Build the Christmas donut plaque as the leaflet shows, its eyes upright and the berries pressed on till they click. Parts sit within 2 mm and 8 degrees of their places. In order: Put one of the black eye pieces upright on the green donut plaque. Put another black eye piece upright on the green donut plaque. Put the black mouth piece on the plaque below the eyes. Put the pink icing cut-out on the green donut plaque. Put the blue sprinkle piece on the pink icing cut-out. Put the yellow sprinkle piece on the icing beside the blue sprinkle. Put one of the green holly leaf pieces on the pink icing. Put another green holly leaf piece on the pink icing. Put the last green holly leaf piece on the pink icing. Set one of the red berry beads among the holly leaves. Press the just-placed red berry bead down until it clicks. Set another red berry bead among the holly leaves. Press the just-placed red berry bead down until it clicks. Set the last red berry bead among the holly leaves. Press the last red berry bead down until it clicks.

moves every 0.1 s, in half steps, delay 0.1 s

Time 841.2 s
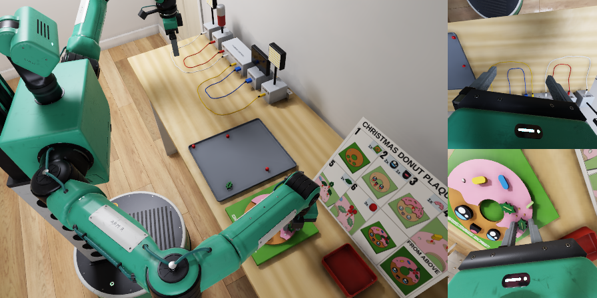C550 R539724352500600500600500498027e468654295 L442669520500600500480500598110e367629572

R494478501
R483468515500504500500
R465466529500510500500
R441476553500516500500
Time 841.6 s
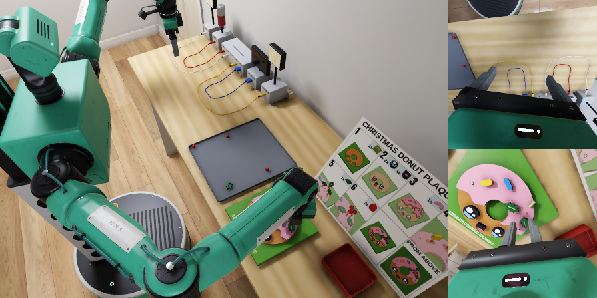C550 R537719354500600500600500496027e467653294 L442669520500600500480500598110e367629572

R419488571500520500500
R404498586500524500500e505486508
R400498590500526500503e511488515
R400498592500526500500e518490526
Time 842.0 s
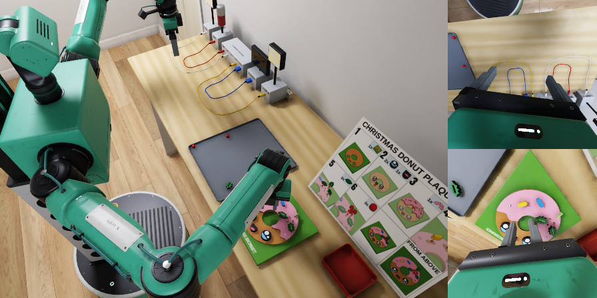C550 R518717372500600500598500479030e468649295 L442669520500600500480500598110e367628572

R400500590500524500500
R408502582500522500500
R417508573500520502500
R435522557502516502500
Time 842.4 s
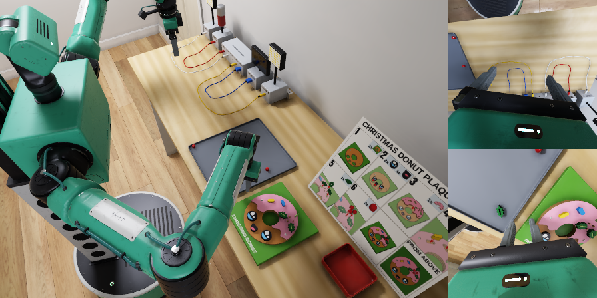C550 R501717387501600500594499465030e471648300 L442669520500600500480500598110e367629572

R452532540502512500500
R472530522500508500500
R485518511
R494508503
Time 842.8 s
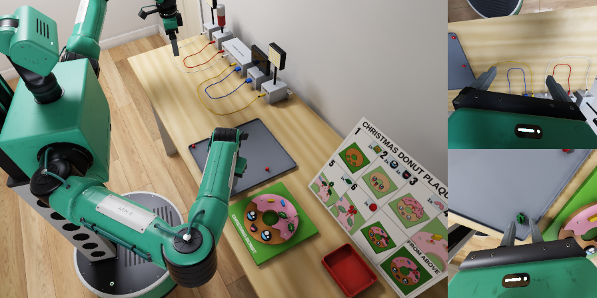C550 R492723395500600499590500457030e475651307 L442669520500600500480500598110e367629572

R496502500502500500500
hold
hold
hold
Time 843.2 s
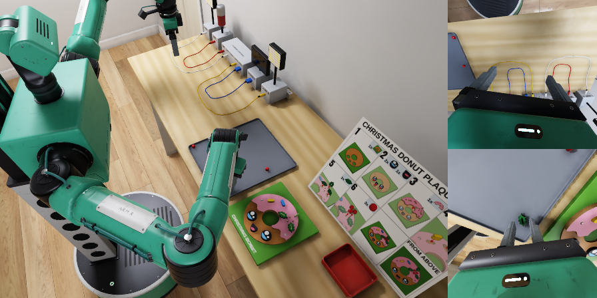C550 R492724395500600500590500457030e475651306 L442669520500600500480500598110e367629572

hold
R500498498
hold
hold
R498500498
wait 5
R498510498
R498520498
R498524500e505504510
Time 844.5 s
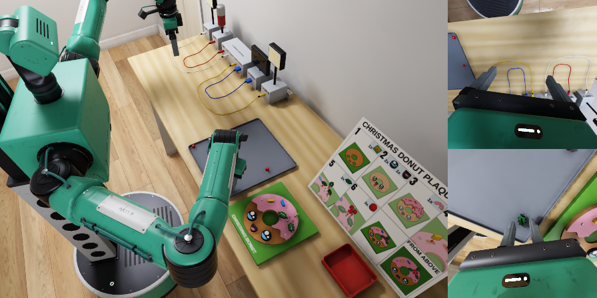C550 R492725395500600500590500457030e475652306 L442669520500600500480500598110e367629572

R498520500e505504510
R498512500
hold
hold
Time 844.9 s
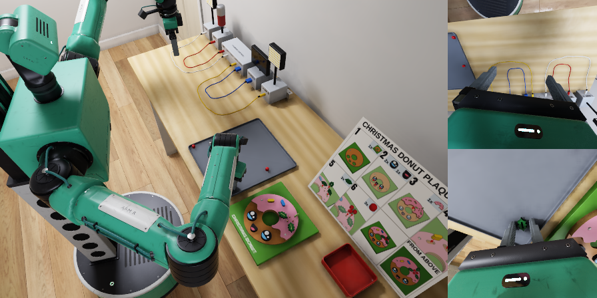C550 R492729395500600500590500457030e476653307 L442669520500600500480500598110e367628572

R498498498500500500479
hold
hold
hold
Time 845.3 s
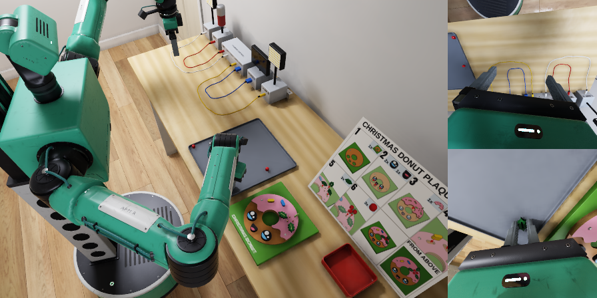C550 R492729395500600500590500457019e476653307 L442669520500600500480500598110e367628572

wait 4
R500488500
R502476496500502500500
R517456487500506500500
R536442475500512500500
R566448456500520500500
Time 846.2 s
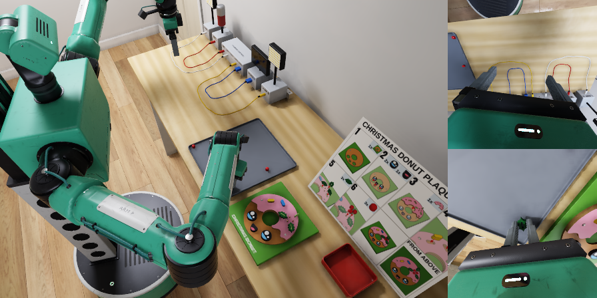C550 R494725394500600500590500456019e475651306 L442669520500600500480500598110e367628572

R592466440500528500500
R609484429500534500500
R615494426500536498500e493500489
R615500426500536498500
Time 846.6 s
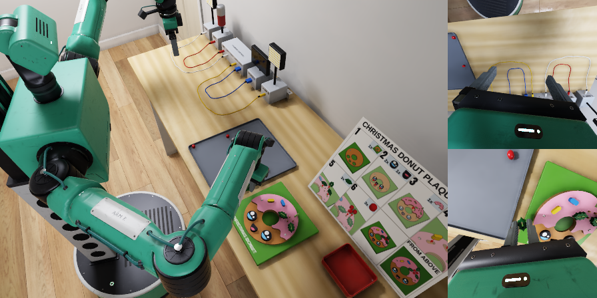C550 R514717381499600500578501437019e471649300 L442669520500600500480500598110e367628572

R613498428498536498500
R600498434498532498500
R585500443498526498500
R562508459500518498500
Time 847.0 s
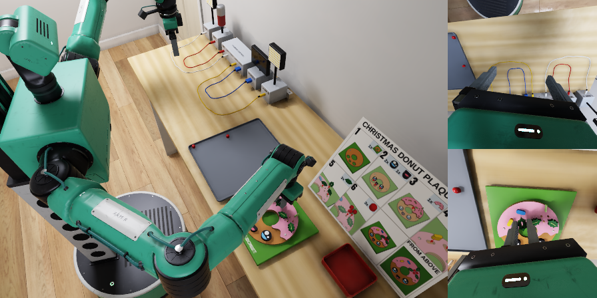C550 R537717367499600500560500420019e473651302 L442669520500600500480500598110e367629572

R542512474500512498500
R521514486500508498500
R507510495
R500506498
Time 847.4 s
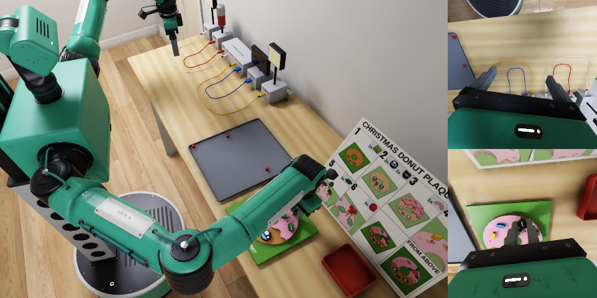C550 R545720362500600500554500416019e474652303 L442669520500600500480500598110e367629572

hold
hold
hold
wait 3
R496498502
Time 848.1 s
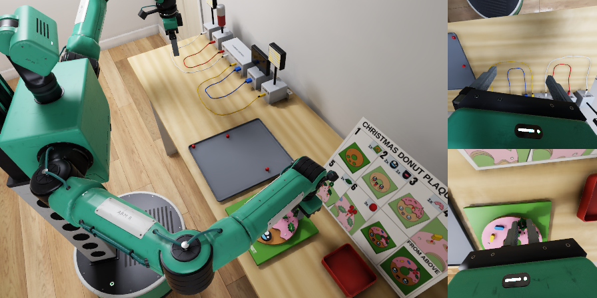C550 R545720362500600500554500416019e474652303 L442669520500600500480500598110e367629572

hold
R498498500
hold
hold
hold
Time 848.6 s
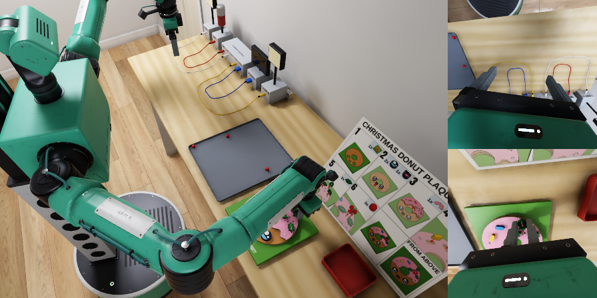C550 R545720362500600500554500416019e474652303 L442669520500600500480500598110e367629572

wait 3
R498500498
R498502498
R498504498
R498504498
R498504500
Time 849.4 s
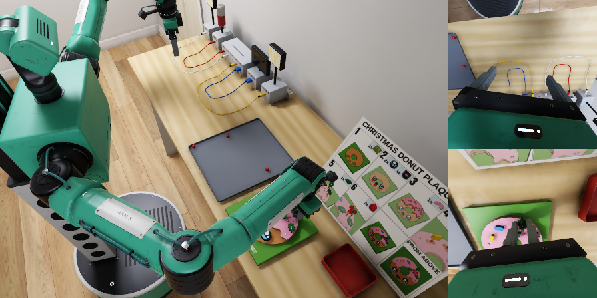C550 R545721362500600500554500416019e474653303 L442669520500600500480500598110e367629572

R498502500
hold
hold
R498502498
R498508498
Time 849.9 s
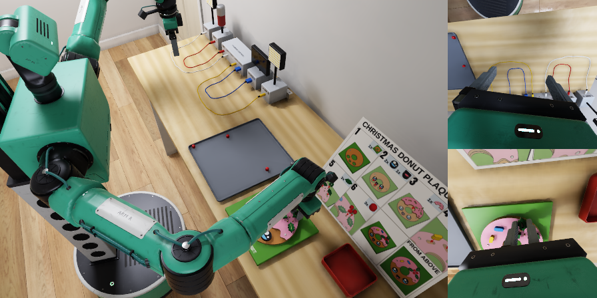C550 R545722362500600500554500416019e474653303 L442669520500600500480500598110e367629572

R498508500
R498504500
hold
R498500498500500500510
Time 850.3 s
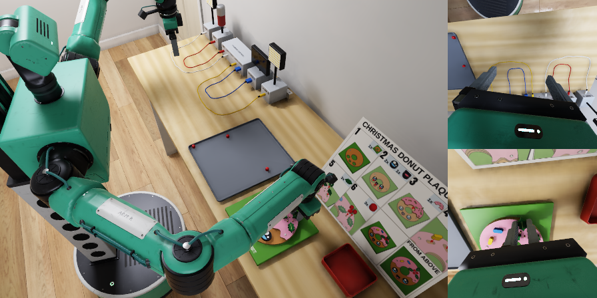C550 R545723362500600500554500416019e474654304 L442669520500600500480500598110e367629572

R498500500500500500508
hold
R498498500
R498496498
R498488500
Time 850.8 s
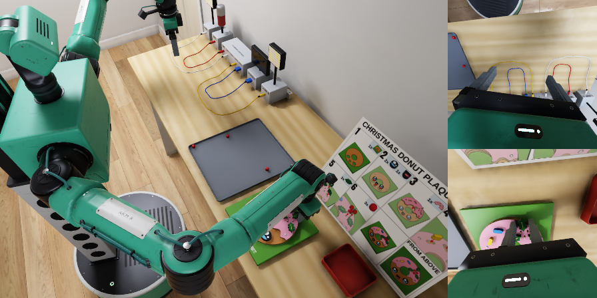C550 R545724362500600500554500416027e474654304 L442669520500600500480500598110e367629572

R496478504
R490468521e505478512
R480464542e510476521
R467474577
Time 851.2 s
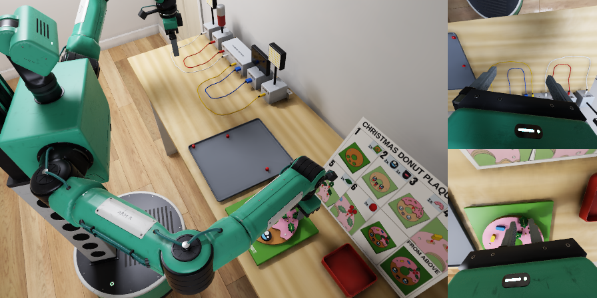C550 R544719365500600500554500416027e474650305 L442669520500600500480500598110e367629572

R457490605
R449498620
R449500624500500500496
R449502618
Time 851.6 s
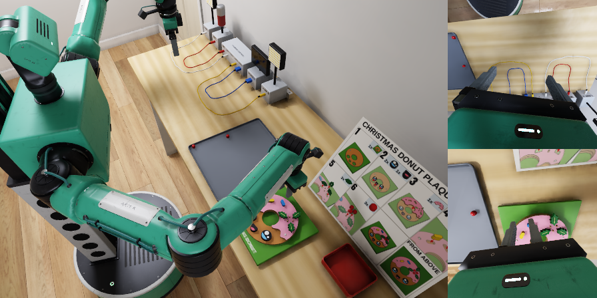C550 R536717383500600500554500416027e478649312 L442669520500600500480500598110e367629572

R455506604500502500500
R463520583
R475532558e516510548
R485530533
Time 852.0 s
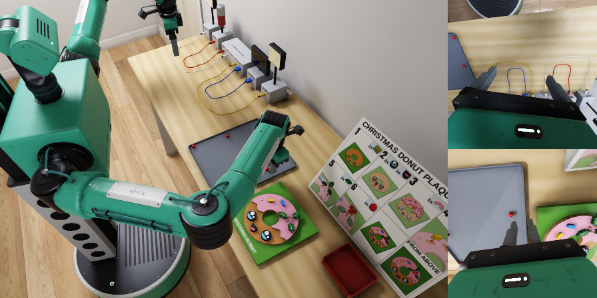C550 R528719406500600500553499415023e483650325 L442669520500600500480500598110e367629572

R493518515
R496508504
hold
hold
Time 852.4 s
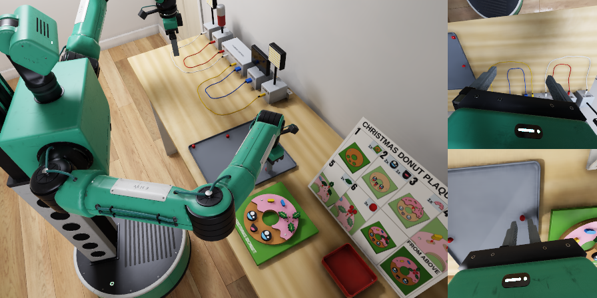C550 R526724411500600500553500415023e485651330 L442669520500600500480500598110e367628572

hold
hold
R498498496
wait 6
R500508496
R500518496
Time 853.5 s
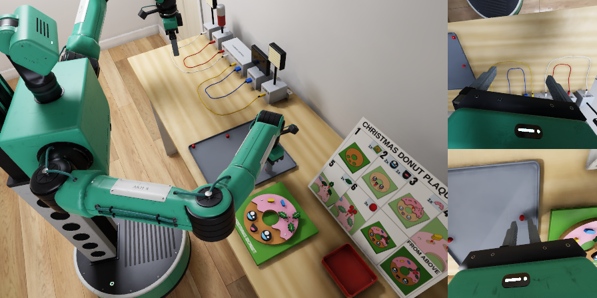C550 R526724410500600500553500415023e485651329 L442669520500600500480500598110e367628572

R498522498
R498518498
R498510498
hold
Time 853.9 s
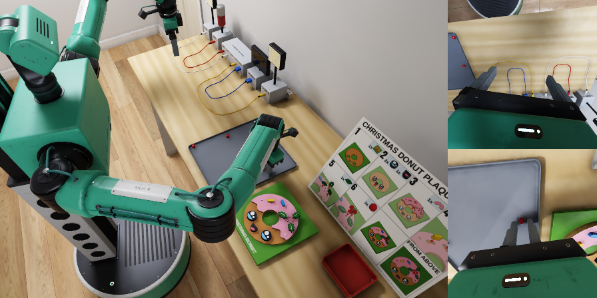C550 R526728410500600500553500415023e485653329 L442669520500600500480500598110e367628572

hold
R498498500500500500477
hold
R498498498
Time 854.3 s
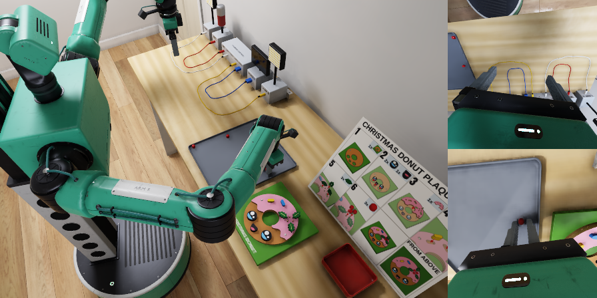C550 R526728410500600500553500415012e485653330 L442669520500600500480500598110e367628572

hold
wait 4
R498490498
R498480496
R502460482
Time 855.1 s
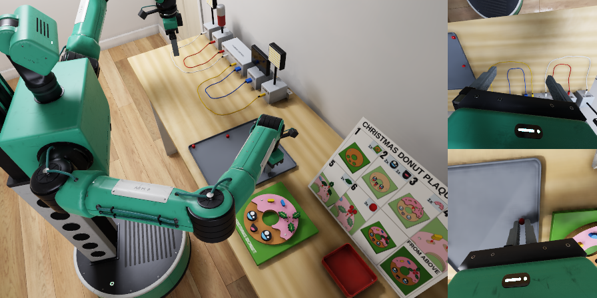C550 R526727410500600500553500415012e485653329 L442669520500600500480500598110e367629572

R505446464500498500500
R512446431500496500500
R519460403500496502500
R522478382500496502500
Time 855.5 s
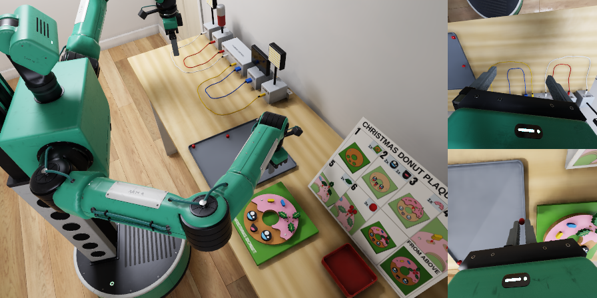C550 R528718400500600500554499416012e482649323 L442669520500600500480500598110e367629572

R525492374500494500500e465496423
R523498374500494500500
R523498380500494500500
R519498393500496500500
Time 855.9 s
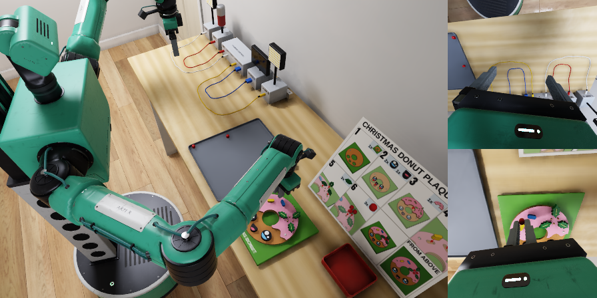C550 R533716375500600500558500418012e475648306 L442669520500600500480500598110e367629572

R516500411500496500500
R512508435
R508516459
R502516478
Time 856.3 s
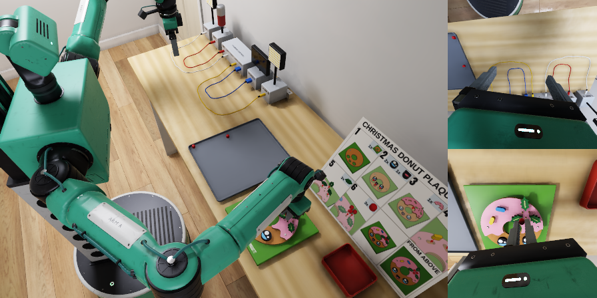C550 R536718357500600500560501420012e468651296 L442669520500600500480500598110e367629572

R501510490
R498504498
hold
hold
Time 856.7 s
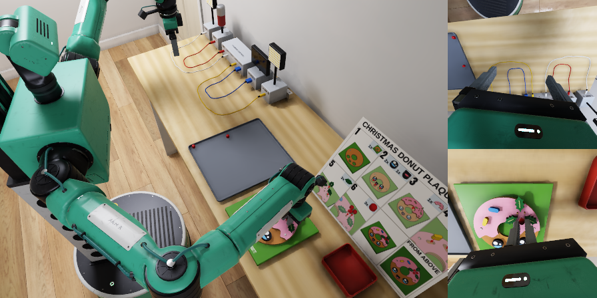C550 R536719356500600500560500420012e468652295 L442669520500600500480500598110e367629572

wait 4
R498498502
hold
R498498500
hold
hold
hold
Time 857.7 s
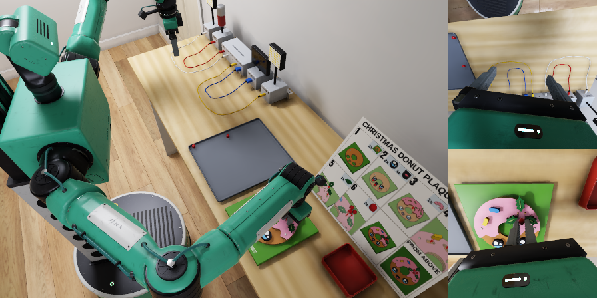C550 R536719356500600500559500420012e468652295 L442669520500600500480500598110e367629572

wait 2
R498502500
R496506500
R496508500
R498506498
hold
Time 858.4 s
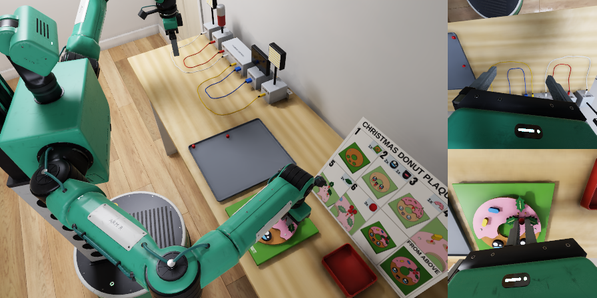C550 R536721356500600500559500420012e468652295 L442669520500600500480500598110e367629572

R498502500
hold
hold
hold
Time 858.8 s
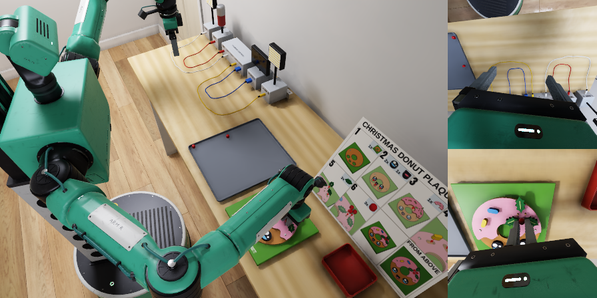C550 R536721356500600500559500420012e468652295 L442669520500600500480500598110e367629572

R498498500500500500510
R498498500500500500506
hold
R498490498
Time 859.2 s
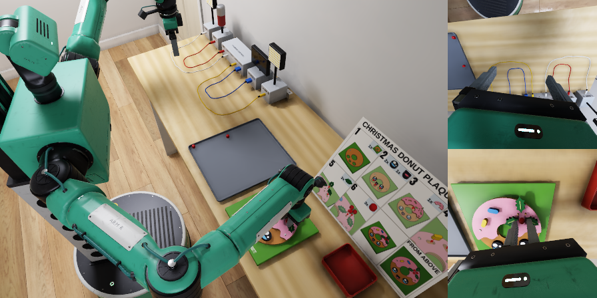C550 R536721356500600500559500420018e468652295 L442669520500600500480500598110e367629572

R498484500
R502486502
R504494504
R504496502
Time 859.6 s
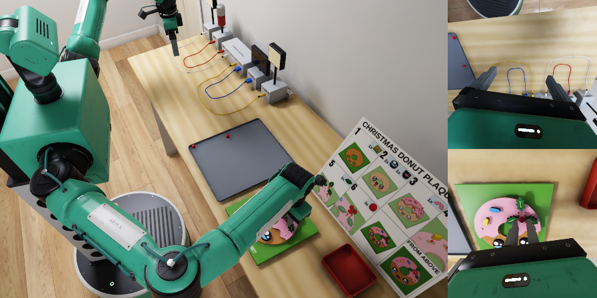C550 R536719357500600500559500420018e468652295 L442669520500600500480500598110e367629572

hold
R498498500
R498498500500498500482
hold
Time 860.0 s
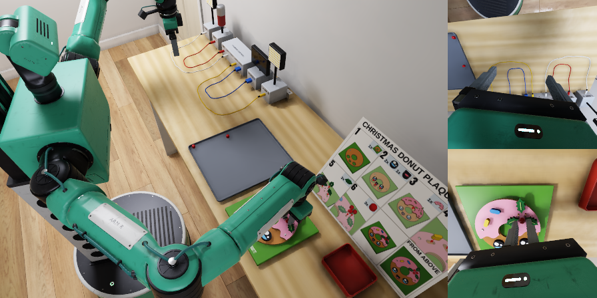C550 R537719357500600500560500420017e469652296 L442669520500600500480500598110e367629572

R498498500
hold
R498500500
R498504500
R498508500
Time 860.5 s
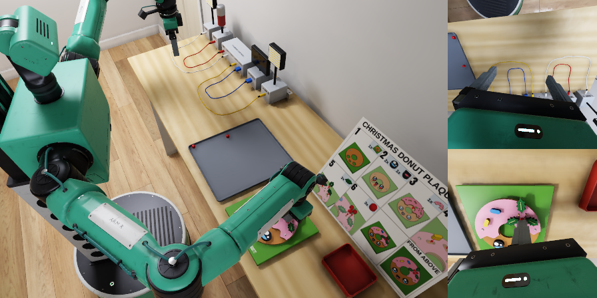C550 R537719357500600500560500420000e469652296 L442669520500600500480500598110e367629572

R498512498
R498512498
R498518498
R498520498
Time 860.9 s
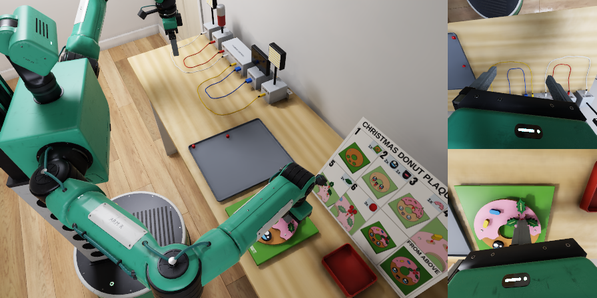C550 R537720357500600500560500420000e469652296 L442669520500600500480500598110e367629572

R498520498
hold
hold
R498510498
R496498502
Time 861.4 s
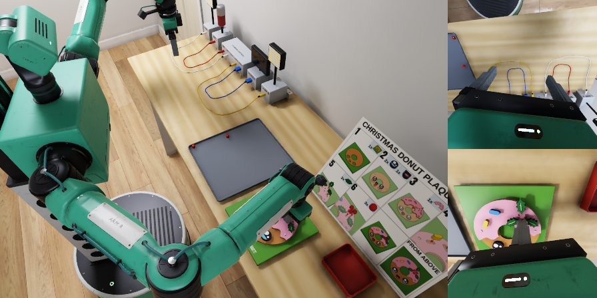C550 R537721357500600500560500420000e469653296 L442669520500600500480500598110e367629572

R491484513500500500500e503488506
R483474531e505480510
R469474561
R454488590500498500500
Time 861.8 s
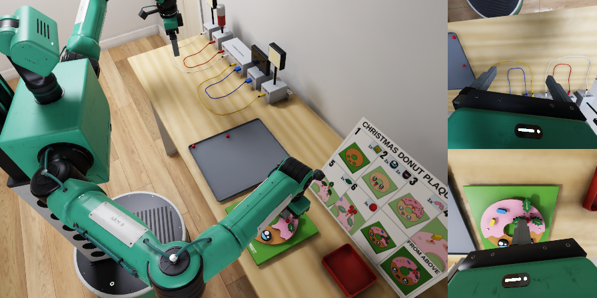C550 R535718362500600500560500420000e469650297 L442669520500600500480500598110e367629572

R446496612500496500500
R441500621500496500523
R441500623500496500500e538492572
R439498623e537492578
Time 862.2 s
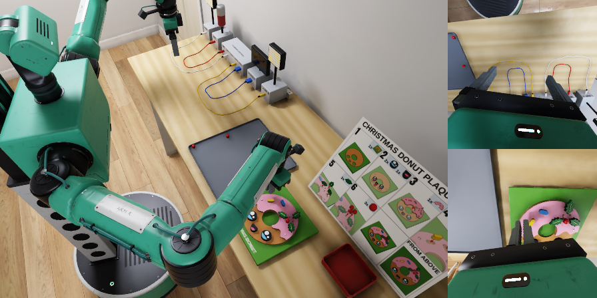C550 R524717385500600500562500421017e475649306 L442669520500600500480500598110e367629572

R439498625500496500500e537494586
R439498625e534496591
R441498625502496500500e531498599
R439498623502496500500e527500603
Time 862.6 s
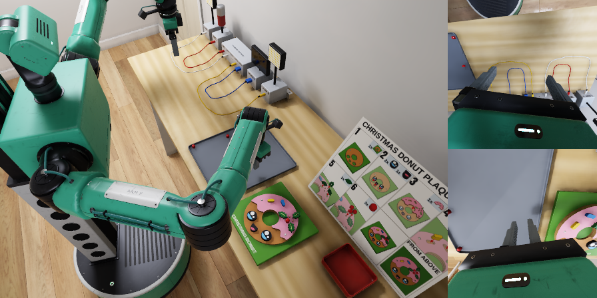C550 R512717411500600499564499423023e482647323 L442669520500600500480500598110e367629572

R439500621e521498604
R439500621500496500500
R446502612
R451506600502496500500
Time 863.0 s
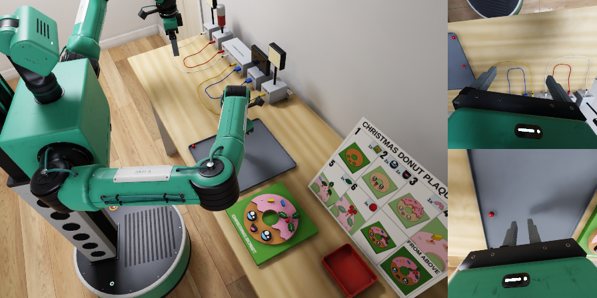C550 R500717437500600499566499425023e487646345 L442669520500600500480500598110e367629572

R461520575
R471530554
R483530531
R491518515
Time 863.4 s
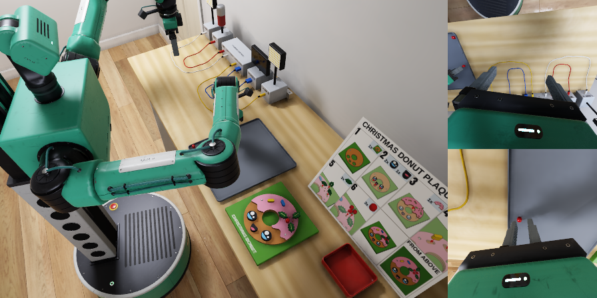C550 R493722452500600500567500426023e487649361 L442669520500600500480500598110e367629572

hold
R498500498
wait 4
R500498496
hold
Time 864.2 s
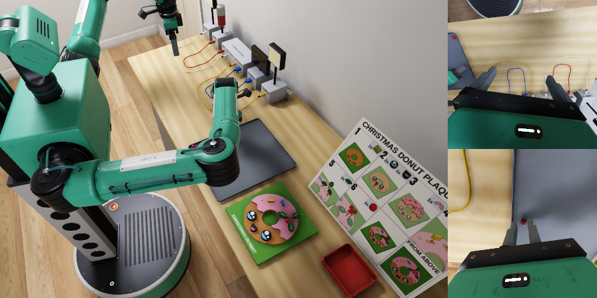C550 R493724454500600500567500426023e488651363 L442669520500600500480500598110e367629572

hold
hold
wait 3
R498508498500500500497
R500518498
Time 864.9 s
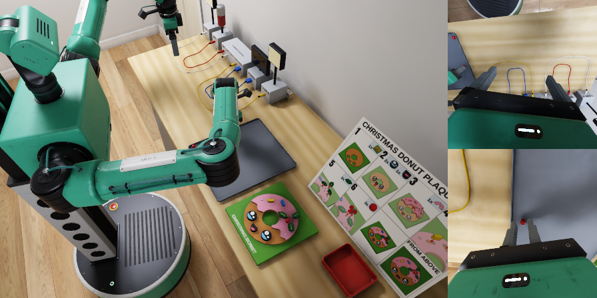C550 R493724454500600500567500426023e488651363 L442669520500600500480500598110e367629572

R500522498
R498518498
hold
R498502498
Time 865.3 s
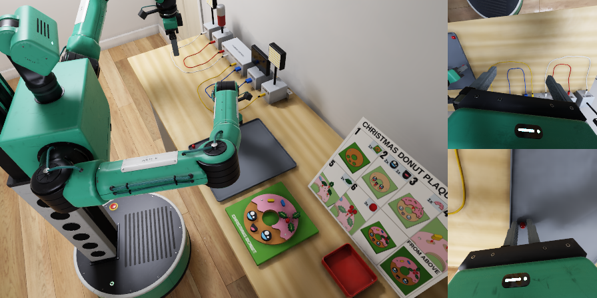C550 R493728454500600500567500426020e488653363 L442669520500600500480500598110e367629572

hold
R500498498500500498480
hold
hold
hold
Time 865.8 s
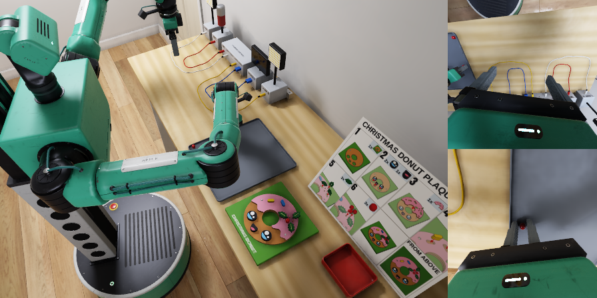C550 R493728454500600500567500426020e488653364 L442669520500600500480500598110e367629572

hold
hold
hold
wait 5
R498490496
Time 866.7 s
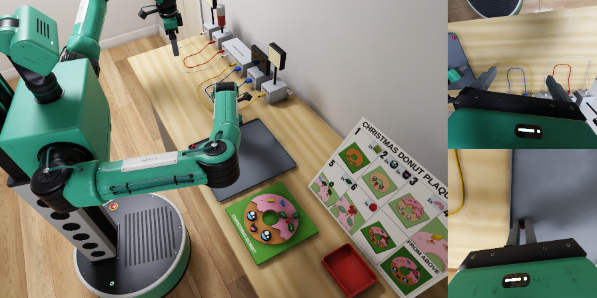C550 R493728454500600500567500426012e488653364 L442669520500600500480500598110e367629572

R501478494500498500500
R508458481500496500500
R515444461500492502500
R532448431500484502500
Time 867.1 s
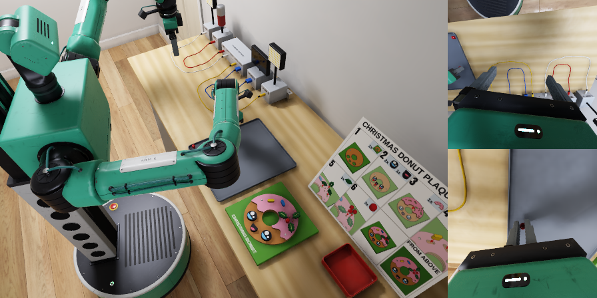C550 R494722451500600500568500427012e488651362 L442669520500600500480500598110e367629572

R546464406500476500500
R556482386500472500500e494494403
R561492381500472500500e489498399
R561498379500472500500e484500404
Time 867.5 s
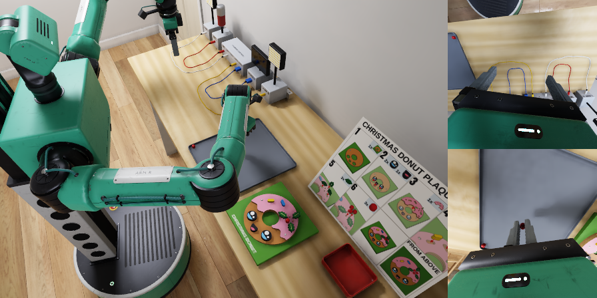C550 R504716431500600500580500440012e487647344 L442669520500600500480500598110e367628572

R563500377500470500500
R563498375500470500500
R561498375500470500500
R561498377500470500500
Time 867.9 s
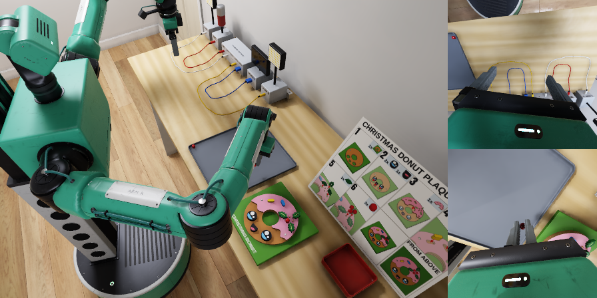C550 R517716406500600500591500458012e483648324 L442669520500600500480500598110e367629572

R561498379498470500500
R561498379498470500500
R558498385500472500500e474506450
R553498394500474500500e477502460
